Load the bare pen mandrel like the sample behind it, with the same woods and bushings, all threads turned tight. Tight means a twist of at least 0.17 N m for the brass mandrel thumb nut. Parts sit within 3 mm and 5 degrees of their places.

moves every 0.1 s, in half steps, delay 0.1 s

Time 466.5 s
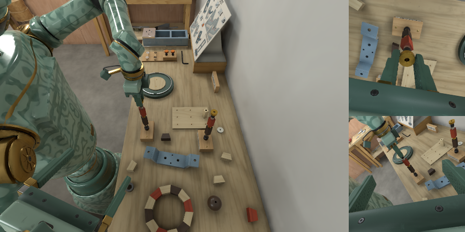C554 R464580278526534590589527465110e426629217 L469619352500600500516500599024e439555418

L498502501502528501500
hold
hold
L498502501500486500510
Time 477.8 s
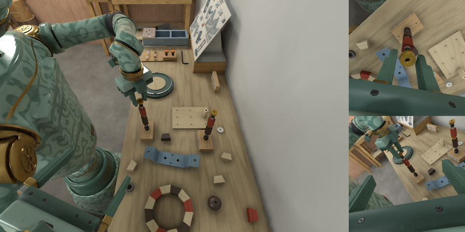C554 R464580279526534590589527465110e426629217 L468619352500600500575500566031e445579419

L500500500500500500493
hold
L498498501500500500493
hold
L498498499500524500500
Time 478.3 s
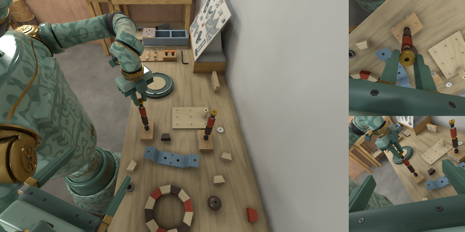C554 R464580279525534590589527465110e427629217 L469619352500600500575500566024e445579419

L498498499500566500493
L498498499500598500504
L498500499500608500500
L498500501500608500500
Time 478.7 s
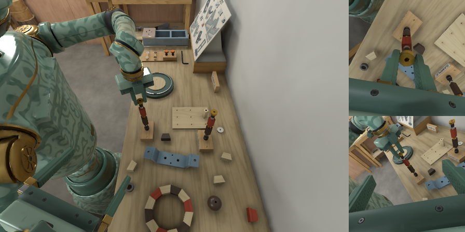C554 R464580279526534590589527465110e427629217 L469619352500600500595500532024e444576419

L498500501500610500500
L498500501500610500500e495480503
L498500501500610500500
L498500499500608500500
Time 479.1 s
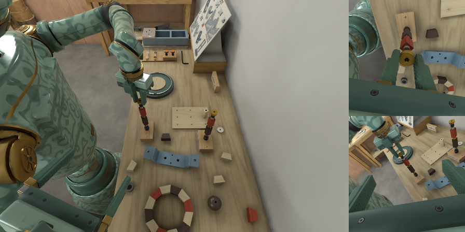C554 R464580279526534590589527465110e426629217 L468619352500600500589500455024e443571420

L498500499500608500500
L498500499500610500500
L498500499500610500500
L500500500500608500500
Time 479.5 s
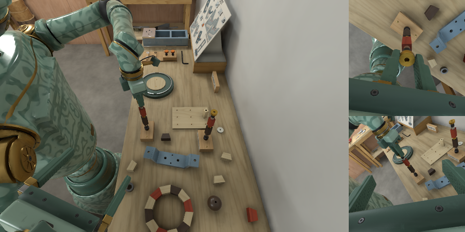C554 R464580279525534590589527465110e426629217 L468619352500600500532500405024e442567420

L500500500500608500500e499492498
L500500500500608500500
L498500499500610500500
L498500499500610500500
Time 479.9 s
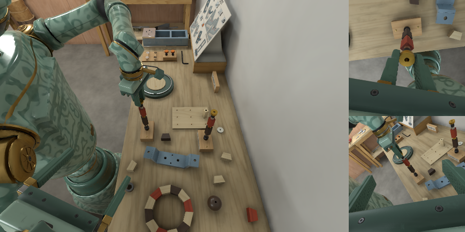C554 R464580279526534590589527465110e426629217 L468619352500600500456500410024e442564420

L498500499499610502500
L498500499499610502500
L498500499500610500500
L498500499500610500500
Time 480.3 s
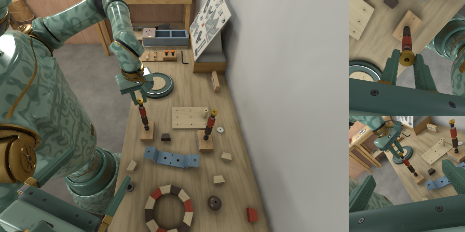C554 R464580279526534590589527465110e426629217 L468619352500600500405500468024e441561419

L498500499499610502500
L498500499499610502500
L498500499499610502500
L498500499500610500500
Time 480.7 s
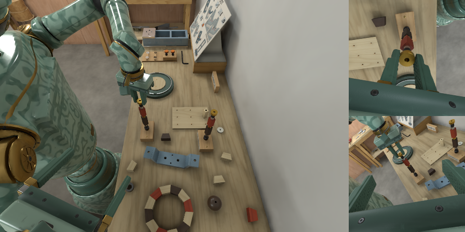C554 R464580279526534590589527465110e426629217 L469619352500600500411500545024e440558419

L498500499500608500500
L498500499499608502500
L498500501499610502500
L498500501500610500500
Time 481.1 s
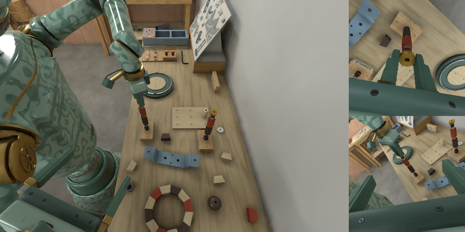C554 R464580279526534590589527465110e426629217 L469619352500600500468500595024e439556418

L498500501500608500500
L498500501500586500500
L498500501500546500500
hold
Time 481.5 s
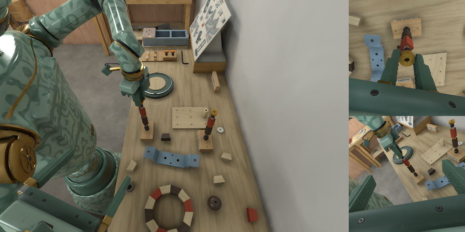C554 R464580278526534590589527465110e426629217 L469619352500600500540500592024e439554417

hold
L498500501499484502510
L498500501499466502507
L499498502500434500500e503510503
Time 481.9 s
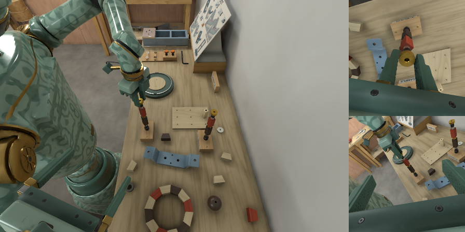C554 R464580279526534590589527465110e426629217 L468619352500600500542500591034e439554418

L500498500501404498500
L498498499501388498500
L498500499500386500500
L500500500500384500500
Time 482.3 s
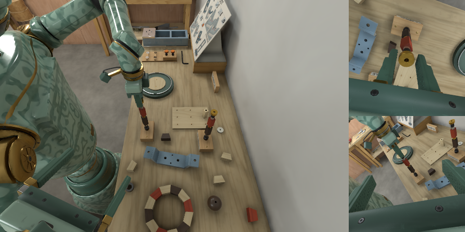C554 R464580279525534590589527465110e426629217 L468619352500600500483500598031e439556418

L500498500500384500500
L500498500500386500500
L500500500500386500500
L500500500500386500500e505518505
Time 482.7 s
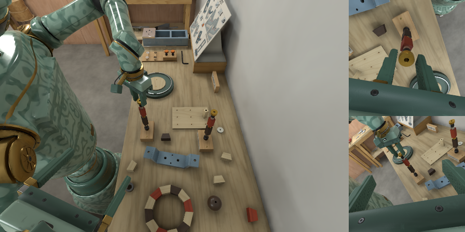C554 R464580279526534590589527465110e426629217 L468619352500600500416500554031e440558419

L498498499500384500500
L498498499502386501500
L498500499502386501500
L500500500501386498500
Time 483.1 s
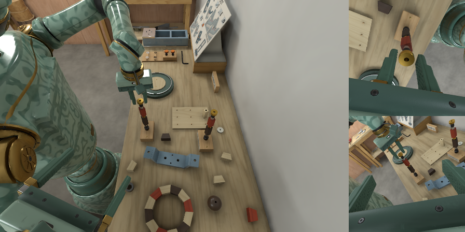C554 R464580279526534590589527465110e426629217 L468619352500600500403499474031e441561419

L499500502501386498500
L499498502500386500500
L498498499500386500500
L500500500502386499500e507522498
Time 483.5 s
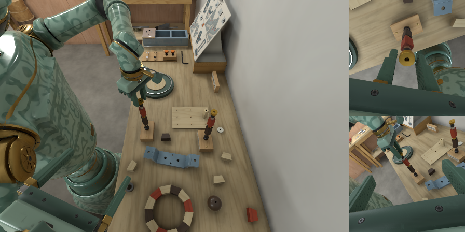C554 R464580279526534590589527465110e426629217 L468619352500600499453500412031e441563420

L498500499502384501500
L498500499500386500500
L500500500500386500500
L500498500501386498500
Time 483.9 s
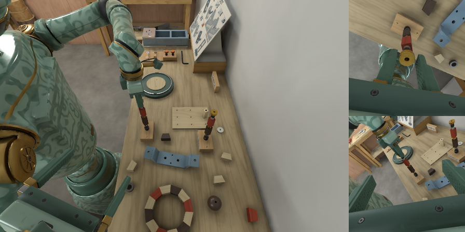C554 R464580279526534590589527465110e426629217 L468619352500600500533500406031e442568420

L500498500501386498500
L498500499500386500500
L498500499500386500500
L498500499502386501500
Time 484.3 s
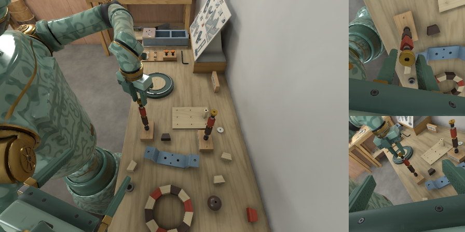C554 R464580279526534590589527465110e426629217 L468619352501600500592499460031e443571420

L498498499502384501500
L500498500500384500500e505532495
L500500500500392500500
L498500499500432500500
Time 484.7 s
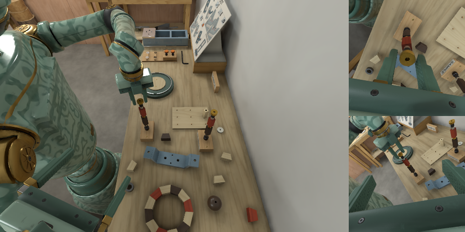C554 R464580279526534590589527465110e426629217 L468619352500600500591500541031e444577419

L498500499
L498500499500496500500
hold
hold
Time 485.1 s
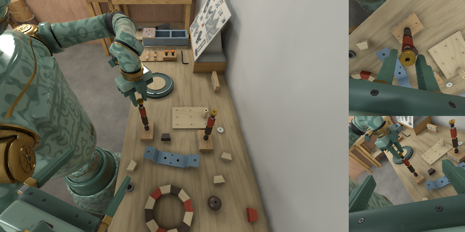C554 R464580279525534590589527465110e426629217 L468619352499600500575500567031e445579419

L500498500500500500493
hold
L498498499500502500494
hold
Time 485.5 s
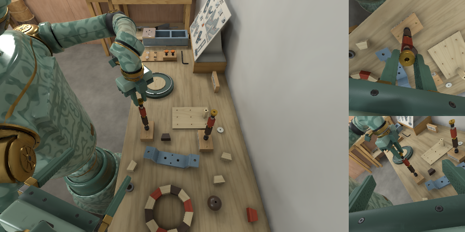C554 R464580279525534590589527465110e426629217 L469619352499600500575500567024e445579419

L498498499500508500493
L498498499500544500504
L498498499500584500500
L498498499500604500500
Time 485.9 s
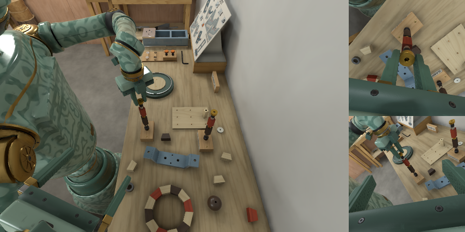C554 R464580279525534590589527465110e426629217 L469619352500600500587500549024e444578419

L498498499500608500500
L498498499500608500500
L498498499500610500500
L498498499499610502500
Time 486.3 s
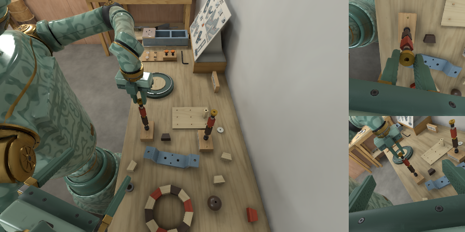C554 R464580279525534590589527465110e426629217 L468619352500600500597500474024e444572420

L498500499499608502500
L498500499500608500500
L498500499500608500500e498490499
L498500499500610500500
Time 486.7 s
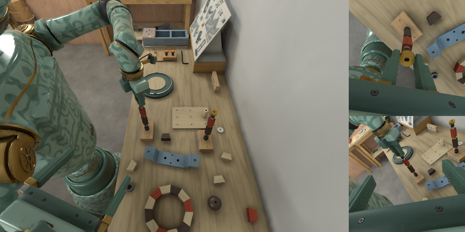C554 R464580279525534590589527465110e426629217 L468619352501600500550500413024e443568420

L498500499499610502500
L498500499499610502500
L498500499499608502500
L498500499498610499500
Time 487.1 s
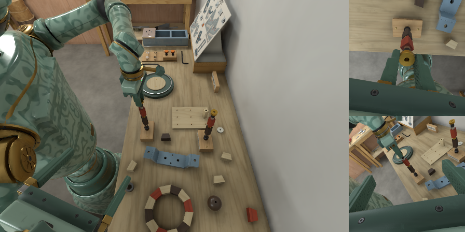C554 R464580279526534590589527465110e426629217 L468619352500600500474500403024e442565420

L498500499498610499500
L498500499500608500500
L498500499499608502500
L498500499499610502500
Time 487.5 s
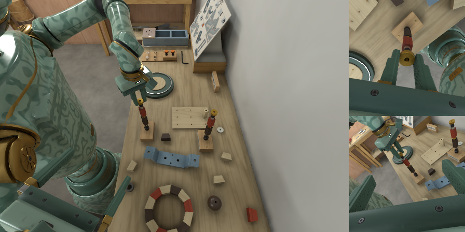C554 R464580279526534590589527465110e426629217 L468619352501600500414500450024e441561419

L498500499499610502500
L498500499500610500500
L498500499500608500500
L498500499499610502500
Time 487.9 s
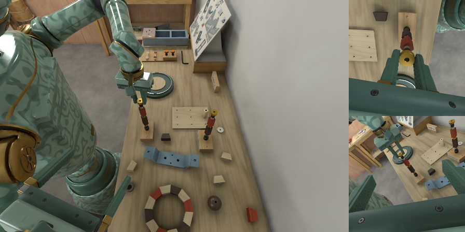C554 R464580279526534590589527465110e426629217 L468619352500600500403500526024e440558419

L498500499499610502500
L498500499499608502500
L498500501500610500500
L498500501500610500500
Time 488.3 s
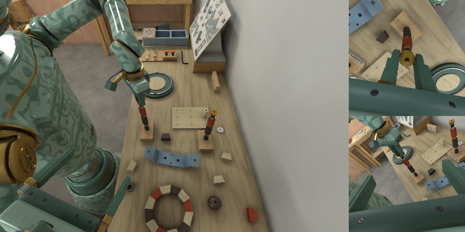C554 R464580279526534590589527465110e426629217 L468619352500600500450500587024e439556418

L498500501500610500500
L498500501499610502500
L498500501499602502500
L498500501500564500500
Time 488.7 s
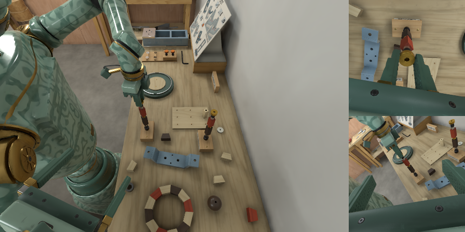C554 R464580278526534590589527465110e426629217 L468619352500600500527500596024e439555418

L498500501500524500500
hold
hold
L498498501500486500510
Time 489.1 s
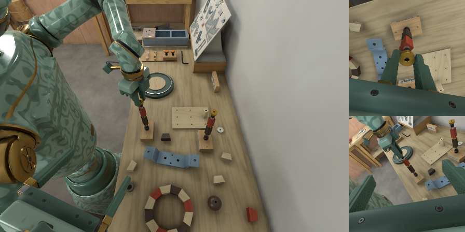C554 R464580279526534590589527465110e426629217 L468619352500600500545500589024e439554417

L498498501500468500507
L498500501500434500500e503510505
L500500500500402500500
L500500500500388500500
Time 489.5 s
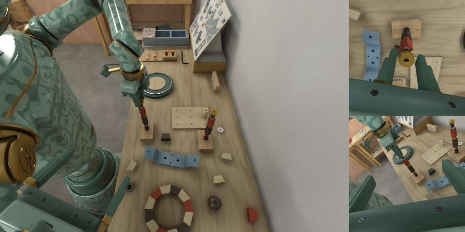C554 R464580279526534590589527465110e426629217 L468619352500600500513500599031e439555418

L500500500500386500500
L498498499500384500500
L500498500500386500500
L500498500500386500500
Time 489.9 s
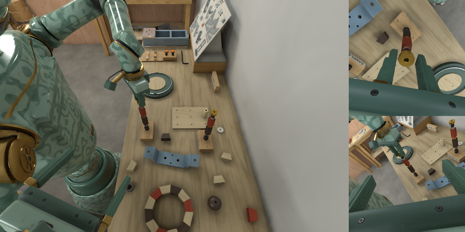C554 R464580279525534590589527465110e426629217 L468619352500600500436500577031e440557418

L500500500502386501500e506516502
L498500499502384501500
L498500499501384498500
L500500500501386498500
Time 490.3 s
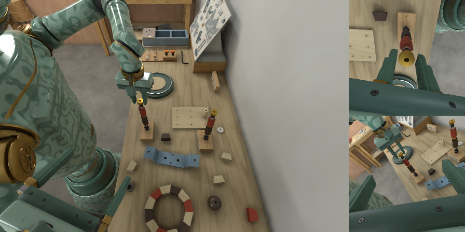C554 R464580279526534590589527465110e426629217 L468619352499600500400500505031e440559419

L500500500500386500500
L500500500500386500500
L498498501500386500500
L498498501501384498500
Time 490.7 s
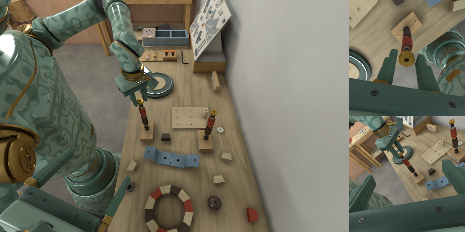C554 R464580279526534590589527465110e426629217 L468619352500600500428500430031e441562419

L498500499502386501500
L500500500502386501500e506522500
L500500500500386500500
L500500500501386498500
